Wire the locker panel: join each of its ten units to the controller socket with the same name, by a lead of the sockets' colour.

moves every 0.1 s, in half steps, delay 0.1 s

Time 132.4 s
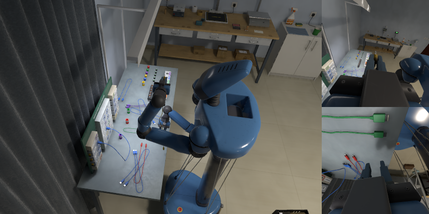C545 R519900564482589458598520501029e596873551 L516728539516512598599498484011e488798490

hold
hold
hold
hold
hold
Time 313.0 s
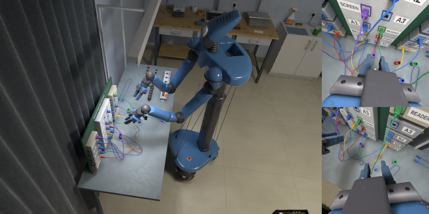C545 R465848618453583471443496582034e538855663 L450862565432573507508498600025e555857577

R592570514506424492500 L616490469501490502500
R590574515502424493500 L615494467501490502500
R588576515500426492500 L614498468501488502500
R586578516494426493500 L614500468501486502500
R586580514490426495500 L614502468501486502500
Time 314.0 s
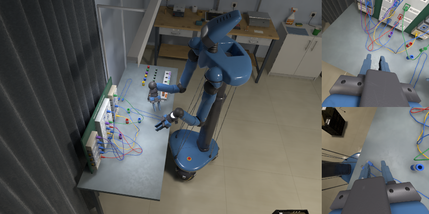C545 R513892624527577443408503461034e566872687 L509860547430570489483499599025e599873584

R537566497487474498500 L528502489499494498500
R522546496491486498500 L513502494499496498500
R510528497496494499500
R504512501 L500500500
hold
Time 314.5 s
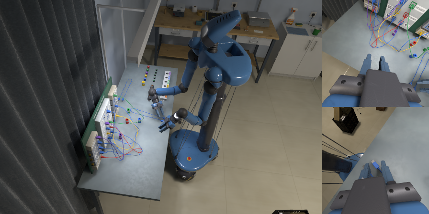C545 R520906624539571441416501446034e571873689 L515861545431571485479500598025e603874586

R500500500
hold
R499500498
R504506493
R510514484
R511530482498502501500
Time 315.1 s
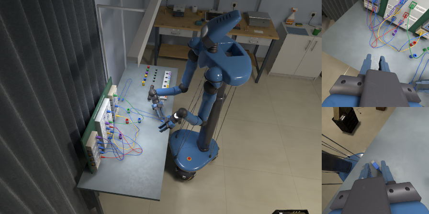C545 R521907622538571441416500446034e571873689 L515861546431571485479500598025e603874586

R509542483
R507544489500502500500
R503540495
R500528500
R500516500
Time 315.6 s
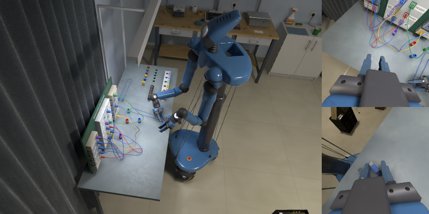C545 R523918619538571440415500447034e573873689 L515860545431571485479500598025e603874586

R500508500
hold
hold
R500500500500500500466
hold
hold
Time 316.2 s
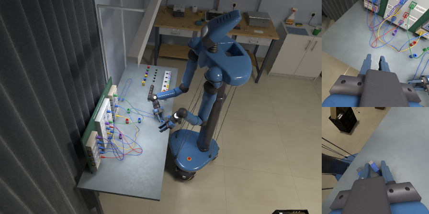C545 R523919619538571440415500447034e573873689 L515861546431571485479500598025e603874586

hold
hold
hold
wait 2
R500488500498502499500
R498474501495504497500
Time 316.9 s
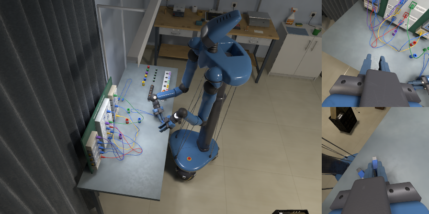C545 R523919619538570440415500447015e573873689 L515861545431571485479500598025e603874586

R492450502491506492500
R485424507486508489500
R472404517484512490500
R461396529484516490500
R449390538485520492500
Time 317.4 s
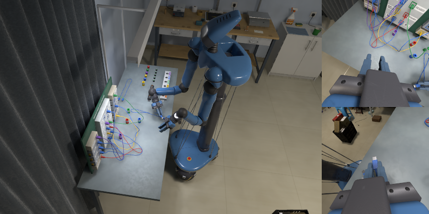C545 R518900622536561429411501455015e572873690 L515860545431571485479500598025e603874586

R442388544486522496500
R443384546487524498500
R446380543487524498500
R458376535487520498500
R470370526485514500500
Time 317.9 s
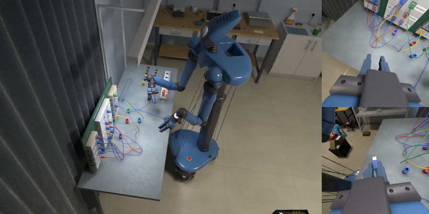C545 R502865635520549415403499477015e562871692 L515860546431571485479500598025e603874586

R484364515484510501500
R496360507484506501500
R506362500485502500500
R513362496485500500500
R520362492485498500500
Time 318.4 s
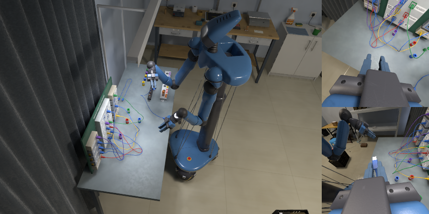C545 R501831637515539409402496482015e550867693 L515860546431571485479500598025e603874586

R524364491487498500500 L501500502500500500506
R528368489489498499500 L501506510508498500500
R529374487490500501500 L502514520520496496500
R529382487490500501500 L501528539537490491500
R528388488489500499500 L503538558552484486500
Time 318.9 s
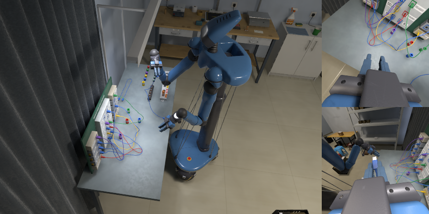C545 R509793634515529406402493482015e525851691 L515864550434575494475486596031e603874586

R526394488491500498500 L504546570561482482500
R526400490491502498500 L504550576564480477500
R524406491491504497500 L504552576564480470500
R520410492491504497500 L506552575563480466500
R517410493491506497500 L507550573562478463500
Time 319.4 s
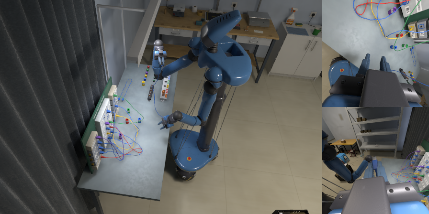C545 R515768632514522403401494485015e512837689 L516876569449582526452448571031e603874586

R515410493488508495500 L507548573561478459500
R513414494488508493500 L507548571558480456500
R509424495490508495500 L506548569555480452500
R504436499490508495500 L506548567551480449500
R502450499492506494500 L506548563549482448500
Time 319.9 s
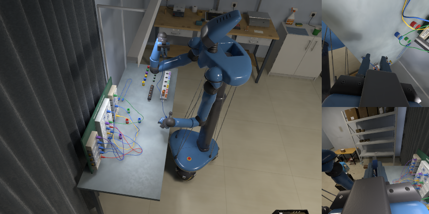C545 R519744630507512401400498493015e500816687 L518892590477572565415452524031e600874585

R500466500495504497500 L505548559545482447500
R500480500496504499500 L505546553540480446500
R502496499498502499500 L504542543532482453500
R502510501 L503534530522486462500
R502520501 L501524518515492473500
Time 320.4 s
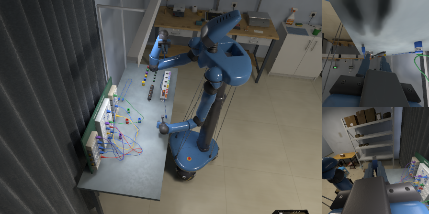C545 R519740630504509400400500496015e499813687 L519904603494553584400492498031e597873585

R500522500 L501514510508494485500
R500514500 L499506504502496493500
hold
L502498499500500500500
hold
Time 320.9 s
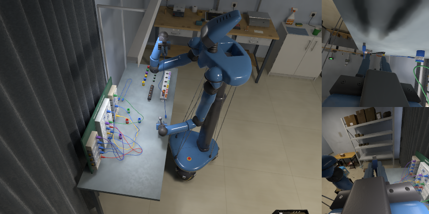C545 R519743630504509400400500496015e501817688 L519906605496551586400500495031e596873584

L500500500
hold
hold
hold
L509500508493504498500
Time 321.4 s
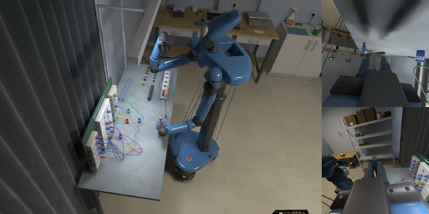C545 R519743630504509400400500496015e501817688 L519906605496550586400500495031e596873584

L516502518481506493500
L527508536465510488500
L536512552452512485500
L537516562446510487500
L534520563450506492500
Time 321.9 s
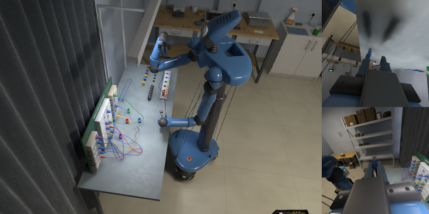C545 R519743630504509400400500496015e501817688 L526908614508574567400509502031e599874587

L524522560463504496500
L516522552477502499500
L509518543
L505514536498500501500
L501508525
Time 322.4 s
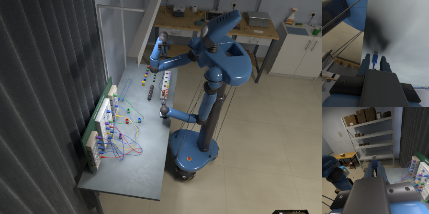C545 R519743630504509400400500496015e501817688 L531914629511588546401512502031e603874590

L500504515500500500468
hold
hold
L500498500
hold
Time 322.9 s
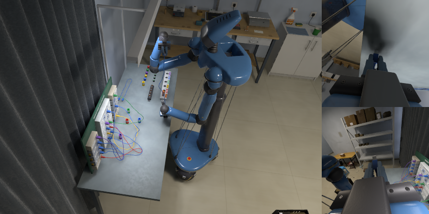C545 R519743630504509400400500496015e501817688 L531914631511588546401512502015e602874590

hold
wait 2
R494512508504502499500 L495486497504502505500
R485528519506504498500 L489466493505504511500
R471552536511508495500 L480438483508508519500
R461572551516514491500 L470412476509512529500
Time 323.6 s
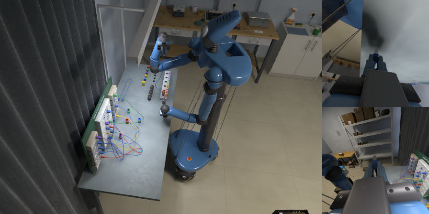C545 R516748633502512401400501498015e501819690 L529909630507587548400506504014e603874590

R457582559517516488500 L460396464507512538500
R457586559517516487500 L455392455504510541500
R460586554516514485500 L451392448501508544500
R464582546516514485500 L449394440497506545500
R467574537514512483500 L447396436491504547500
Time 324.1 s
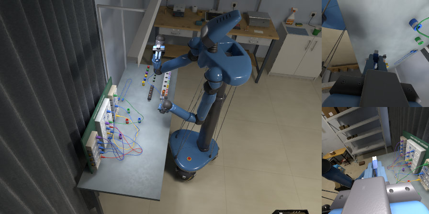C545 R505771649491527404402513513015e510833704 L517881618480583552406469513014e598874589

R467570529509512483500 L444398433487502548500
R466566521507512483500 L441400430485500546500
R468560512507512481500 L438402427482498543500
R466556500505512482500 L438406425479496542500
R464554490503512482500 L436408425477496542500
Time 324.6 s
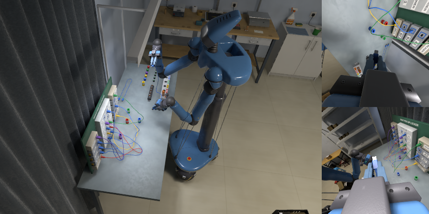C545 R496789655486536408407528525015e520845706 L501853599446573542427435521014e585871585

R461552480504512484500 L434406426475496541500
R458548471506514484500 L432408427472498538500
R450544459506516484500 L425412431469500535500
R443540450504520486500 L416416437468500533500
R433536439505524490500 L405424447465504529500
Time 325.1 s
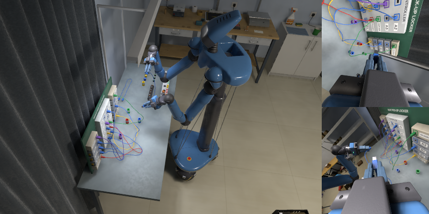C545 R484803647480542411417541538015e525852699 L482828579422558524454421540014e568864577

R425532431508530491500 L394434461462508526500
R411530435513540494500 L387452480458514519500
R400532445515548495500 L384472497454520514500
R398538460520554496500 L390498516452524506500
R401544477522558497500 L402522527452526500500
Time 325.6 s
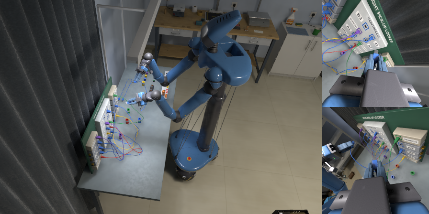C545 R460813630456553428439541568015e525851683 L452815572414550514476436573014e549852574

R412554491526560496500 L418546533451530496500
R425568500530562495500 L433566535449532490500
R440586501532560495500 L446590529450532486500
R450596500534556496500 L454604520454532485500
R460592498533546498500 L461604510460528485500
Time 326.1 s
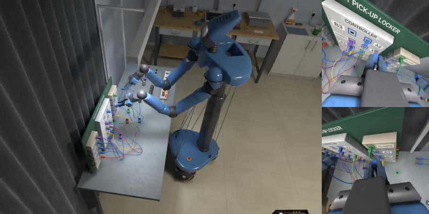C545 R439833629432570477488519597015e528849668 L432831580423562512498479598014e540844580

R465580494527534500500 L469594501469522486500
R470564490518522503500 L474576495481514491500
R474546489512514505500 L477554492490508495500
R480526489 L483532493
R488512493501502502500 L491518497498500501500
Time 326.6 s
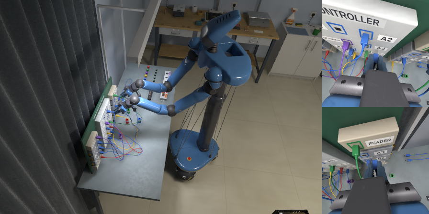C545 R430851626430571509512500599015e531847660 L423851579430571509512499599014e538842581

R495506497 L498508499
hold
hold
hold
R498502494 L498502494
R496506487 L497506489501500504500
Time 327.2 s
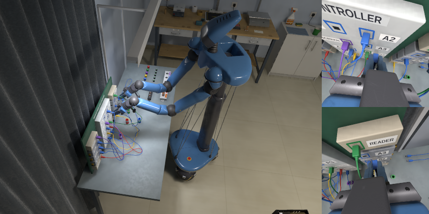C545 R429853626429570509512500599015e530847659 L423853578429570509512500599014e538841581

R493508477501502502500 L492510481500502506500
R493510471 L493514475500502508500
R493508469 L491512471
R492508473 L492510473501500504500
R490504482 L492504486
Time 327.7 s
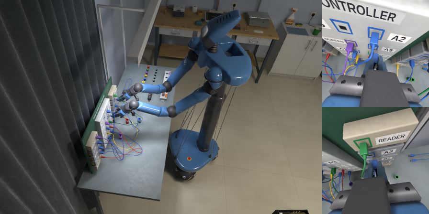C545 R426855619429570510513500599015e529843655 L420856572426567510513500599014e539842578

R492500494 L492502494
R496498499
L498498501
L500498500
R500500500
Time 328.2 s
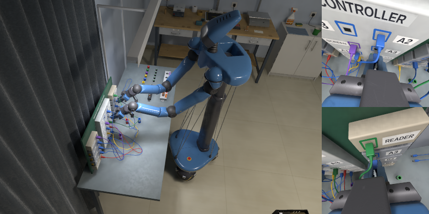C545 R425856617429570509513500599015e528842655 L419857571426566510513500599014e538841577

hold
hold
R500500500502498499500 L500500500498498501500
R496500499 L498500499
R492500500 L494498500
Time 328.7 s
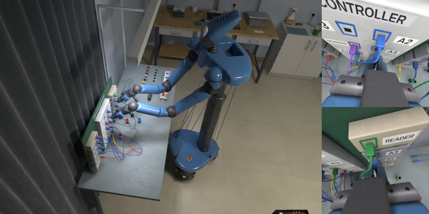C545 R425856617429570509512500599015e528842655 L419857571426566509513500599014e538841578

R490500501 L490498501
R488498502 L489500503
L492500502
R492500500499500502500
hold
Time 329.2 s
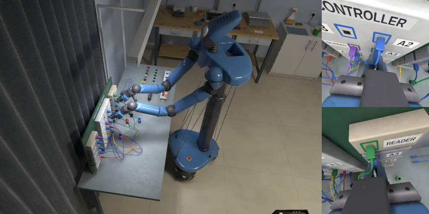C545 R424856618429570509512499599015e527841655 L417857571426566509512501599014e537839578

hold
R486500502 L488500502501500502500
R478500503501500504500 L480500502
R471500502 L476500503501500504500
R471500502500500506500 L473500502
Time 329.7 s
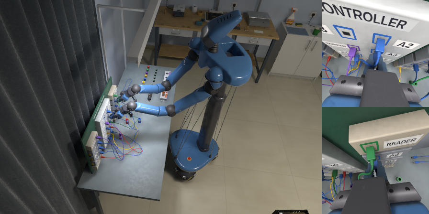C545 R422856618429570510513499599015e526840655 L416857571426566509512500599014e535838578

R464500505 L470500503500500506500
R459500504 L463500503500500508500
R459500504500498508500
hold
hold
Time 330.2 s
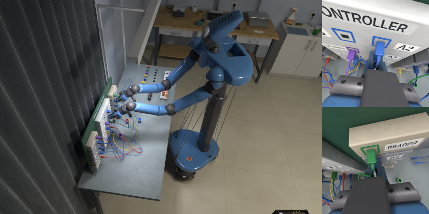C545 R421856618429570510513499599015e525838654 L415857571425566509512500599014e534836578

R484500501499498504500 L487500500499500502500
R498500501498498501511 L499498498499500498511
R500500500 L502498499
hold
hold
